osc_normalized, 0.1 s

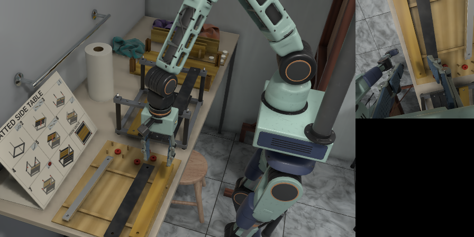R 373 248 182, 0 -1 -100, 100 -1 0, 62. Camera 135 1094 1049, 17 -76 -63, -96 -27 7

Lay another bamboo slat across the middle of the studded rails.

[-0.003, 0.090, -0.109, 0.000, 0.000, 0.000, 0.10]
